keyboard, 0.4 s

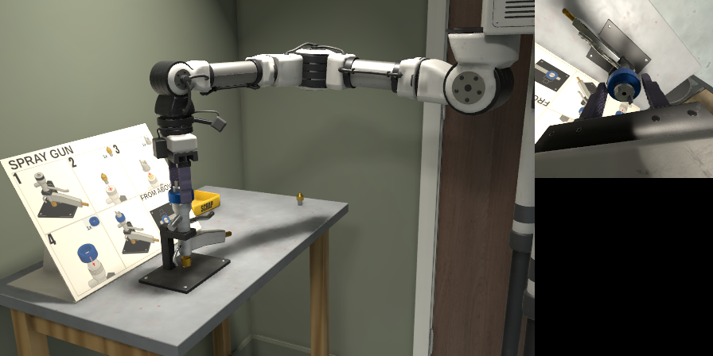R -180 307 1029, 0 100 -1, 42 -1 -91, 57. Base. Camera 1284, -1 26 96, 100 3 0

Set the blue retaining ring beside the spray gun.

> e29
